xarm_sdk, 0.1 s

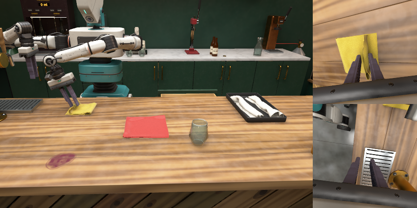R 336 -305 1081, 0 0 -100, 100 7 0, 30. L 436 -58 952, -2 33 -94, 6 -94 -33, 23. Base. Camera 1569 420 1463, -91 -2 -40, -3 100 1
right.set_servo_cartesian([336.1, -304.9, 1081.2, -180.0, 0.2, 93.9])
right.set_gripper_position(198)
left.set_servo_cartesian([436.1, -57.7, 951.7, -160.8, 0.1, 3.9])
left.set_gripper_position(149)
base.move(0.0, 0.0, 0.0)

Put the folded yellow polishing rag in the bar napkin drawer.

left.set_servo_cartesian([435.6, -60.5, 951.8, -161.8, 0.3, 3.9])
base.move(-0.1, 0.0, 0.0)
